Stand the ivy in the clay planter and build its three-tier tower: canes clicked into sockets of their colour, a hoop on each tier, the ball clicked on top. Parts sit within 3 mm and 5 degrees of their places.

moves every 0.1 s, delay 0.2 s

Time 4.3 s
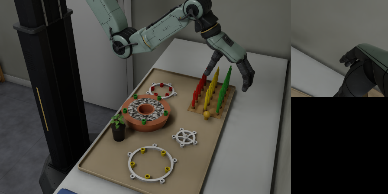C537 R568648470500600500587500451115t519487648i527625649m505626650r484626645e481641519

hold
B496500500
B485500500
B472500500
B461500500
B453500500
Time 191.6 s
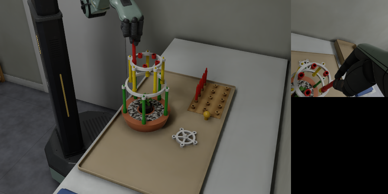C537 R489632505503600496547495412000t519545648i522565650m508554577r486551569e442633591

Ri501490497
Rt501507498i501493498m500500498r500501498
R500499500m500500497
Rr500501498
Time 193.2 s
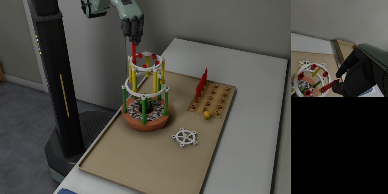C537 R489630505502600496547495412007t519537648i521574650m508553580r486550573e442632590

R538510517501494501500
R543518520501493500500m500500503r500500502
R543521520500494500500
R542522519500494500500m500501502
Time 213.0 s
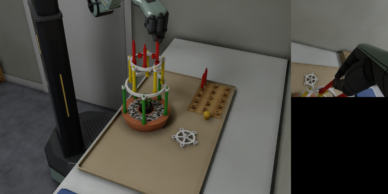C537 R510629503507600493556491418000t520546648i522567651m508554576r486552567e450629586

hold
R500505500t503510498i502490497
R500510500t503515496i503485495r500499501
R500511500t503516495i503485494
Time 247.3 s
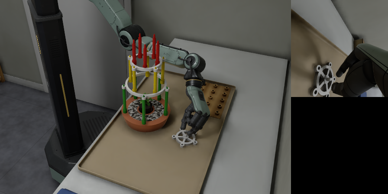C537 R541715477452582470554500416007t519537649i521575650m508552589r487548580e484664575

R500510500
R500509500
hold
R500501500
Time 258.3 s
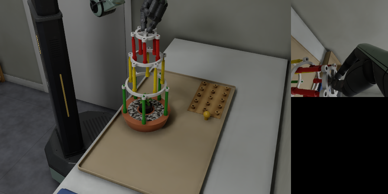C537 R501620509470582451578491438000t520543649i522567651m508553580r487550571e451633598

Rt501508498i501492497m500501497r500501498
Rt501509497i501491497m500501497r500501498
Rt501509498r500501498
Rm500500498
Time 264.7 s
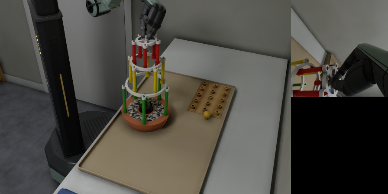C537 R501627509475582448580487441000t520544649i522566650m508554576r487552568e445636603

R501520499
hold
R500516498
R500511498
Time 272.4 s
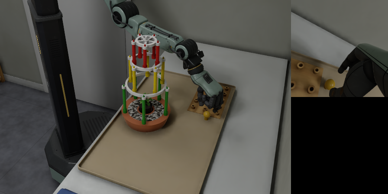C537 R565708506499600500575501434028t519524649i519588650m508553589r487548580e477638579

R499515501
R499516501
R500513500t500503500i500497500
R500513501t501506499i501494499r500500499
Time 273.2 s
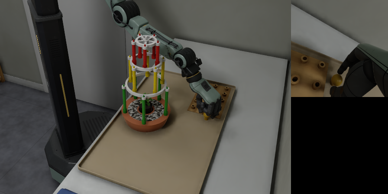C537 R565718506500600500576500435022t520527648i520585650m508553589r487548580e478637578

Rt500501500i500497500r500500499
Rt500505500i500494500
Ri501493500
Rt500505500i501493500
Rt500504500i501493500
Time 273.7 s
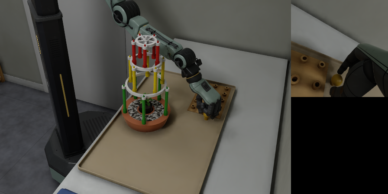C537 R565718506500600500576500435021t519528649i520583650m508553589r487548580e478636578

Rt500499500i500498500
Rt501505499i501494498m500500499r500500499
Rt501512497i502489496m500500496r500500496
Rt501517496i502485496
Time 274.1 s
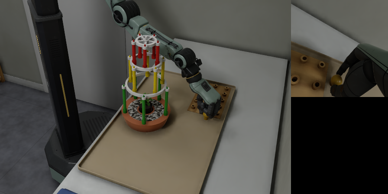C537 R565718506500600500576500435015t519531649i521578651m508553589r487548580e478636578

R500496500i502487496m500500496r500500496
R500491500i502486496m500500496r500500497
R500485500m500500496r500500497
R500482501t502516496m500500496r500501497
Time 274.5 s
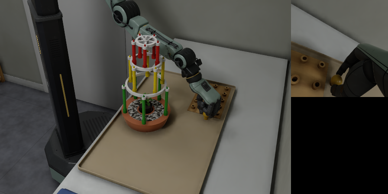C537 R565718506500600500576500435013t519532649i521576650m508553585r487548575e478637578

R500483501
R500486500m500500496r500501497
R500491500
Rm500501497r500501497
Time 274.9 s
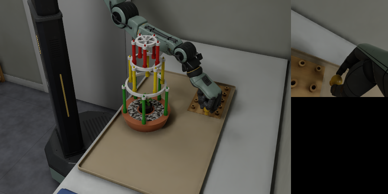C537 R565710506500600500576500435013t519532649i521576650m508553580r487549571e476639580

hold
hold
R502485501500499500500r500501499
R504470502500498500500
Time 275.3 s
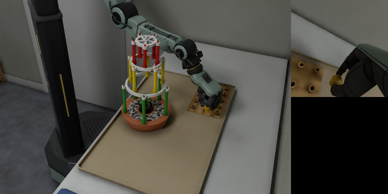C537 R565708506500600500576500435013t519532649i521576650m508554576r487550568e476639580

R508459504500498500500
R512454507500498500500
R516452509500497500500
R518453509500497501500
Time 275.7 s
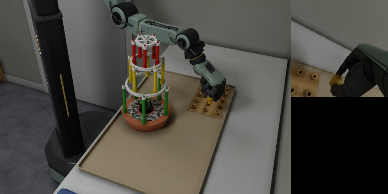C537 R568694508501600500578499437013t519532649i521576650m508554576r487551567e476639580

R519454509500497501500
R520453509501497500500
R519453510501498500500
R519453510500498500500
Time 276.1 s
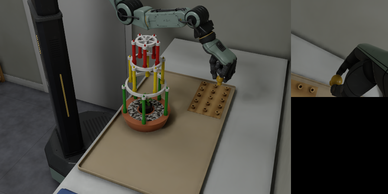C537 R576673512500600499580500440013t519532649i521576650m508554576r487551567e482634580

R519454510500497500500
R519453509500497500500
R519455509500498500500
R518457509500498500500
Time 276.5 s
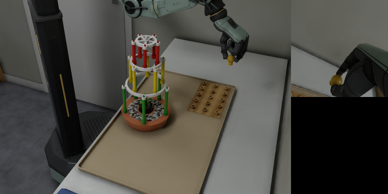C537 R584652516500600500583499444013t519532649i521576650m508554576r487551567e490626578

R514465508501498500500
R510475506501498500500
R505487502
hold
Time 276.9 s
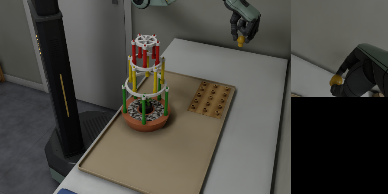C537 R591635520500600500584500446013t519532649i521576650m508554576r487551567e498615576

hold
Rt503516496
hold
B496500500
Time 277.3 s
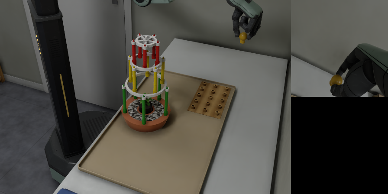C537 R592633520500600500585500447013t519532649i521576650m508554576r487551567e500612576

B488500500
B479500500
B472500500
B465500500
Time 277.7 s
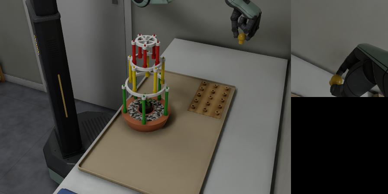C537 R590634519500600500585500447013t520532649i521576650m508554576r487551567e497613575

B458500500
B452500500
B448500500
B444500500
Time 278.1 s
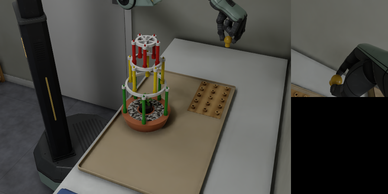C537 R574634512500600500585500447013t520532649i521576650m508554576r487551567e484613568

B441500500
B440500500
B440500500
B441500500
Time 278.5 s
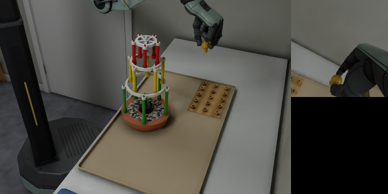C537 R551633501500600500585500447013t520532649i521576650m508554576r487551567e461613558

B443500500
B446500500
B450500500
B455500500
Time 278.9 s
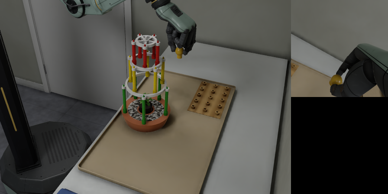C537 R527633490500600500585500447013t520532649i521576650m508554576r487551567e437613547

B461500500
B468500500
B476500500
B484500500
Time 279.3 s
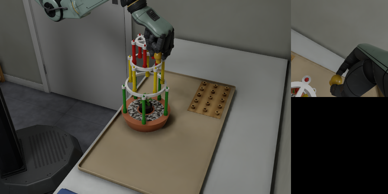C537 R509633482501600501585500447013t520532649i521576650m508554576r487551567e418613539

B492500500
hold
hold
R500484503500499501500
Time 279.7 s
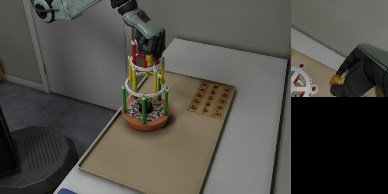C537 R503633480501600501585500447013t520532649i521576650m508554576r487551567e411613535

R498468508500497501500
R496462521500496501500
R495466535500495502500
R496478547500495502500
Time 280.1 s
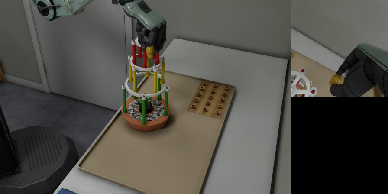C537 R503625482500600500586500449013t520532649i521576650m508554576r487551567e413610535

R495491550501496502500
R495502541501497502500
R497506527501497502500
R498505513
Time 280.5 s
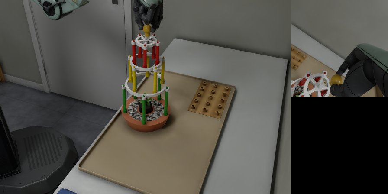C537 R501616502498600500589502455013t520532649i521576650m508554576r487551567e415613542

R499502504
R500501501
hold
R500500500
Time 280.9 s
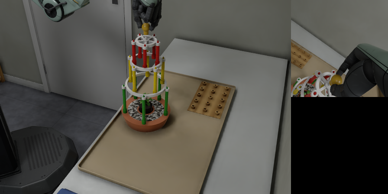C537 R500618507496600501590503457013t520532649i521576650m508554576r487551567e415616545

R500503499500500499500
R500506499500500498500
R499508499
R500507500
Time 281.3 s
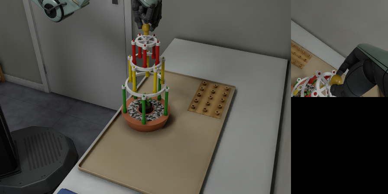C537 R500619507497600501590503457013t520532649i521576650m508554576r487551567e415616545

R500507500
R500507501
R500505500
R500501500
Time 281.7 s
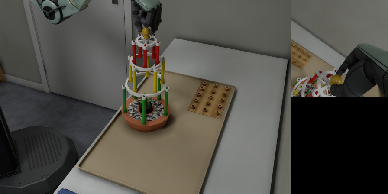C537 R500622507498600501590502457013t520532649i521576650m508554576r487551567e413618546

hold
hold
Rt501512497i501490497
Rt500504499i500497499
Rt500499500i500501500
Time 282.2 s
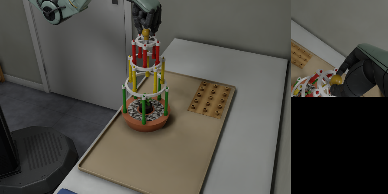C537 R500623507498600501590502457013t520532649i521576650m508554576r487551567e413619546

hold
Rt500499500
Rt500499500i500501500
Rt500497500i500503500
Rt500494500i499507500m500499504r500499504
Rt500496500m500498508r500499506
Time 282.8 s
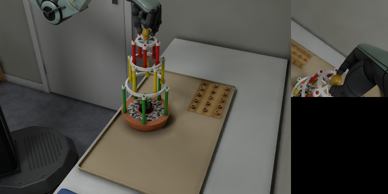C537 R500623507498600501590502457017t520530649i521579650m508554576r487551567e413619546

Rt499499500i499503500m500498509r500499506
R500498500t499504500i500497500m499500509r500498509
R500491500t499506500i500494500
R500484501t500506500i501494500
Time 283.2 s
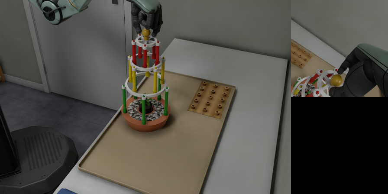C537 R500623507498600501590502457023t520526649i520585650m508551585r487550574e413619546

R499482501499500499500t500505500i500494500
R499484501499500498500t500504500i500494500
R500490501t500504500i500494500
R500497500t500504500i501494500
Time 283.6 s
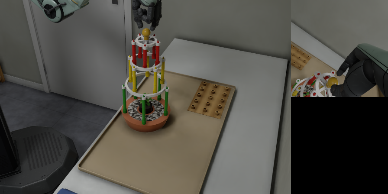C537 R500617507499600500590501457012t519533649i521577650m508552589r487548580e414617545

Rt500504500i501494500
Rt500505500i501494500
R500500500t500505500i501494500
Rt500505500i501494500
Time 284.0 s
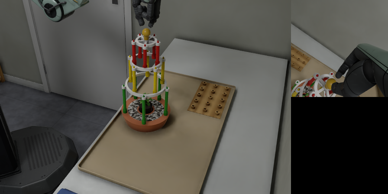C537 R500615507500600500590500457004t520538649i522570651m507552589r487548580e415616545

Rt500505500
Rt500505500i500497499
Rt500505500
R499500500t500505500
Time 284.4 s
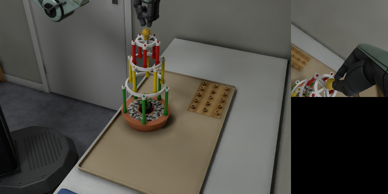C537 R500615507500600500590500457000t520544649i523563651m507552589r487548580e415616545

Rt500503499i500496499
Rt500503499i501494499m500500498r500500497
Rt500503498m501500496r500500496
hold
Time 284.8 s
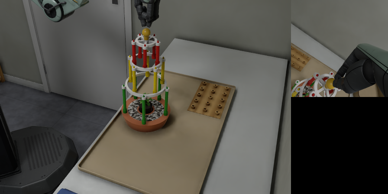C537 R500615507500600500590500457000t520547649i522563651m507552589r487548580e415616545

R501502500t500505499i500498500m500500497r500501498
R501506500i500498499
R501509500t500506499
R501510500m500500499r500500499
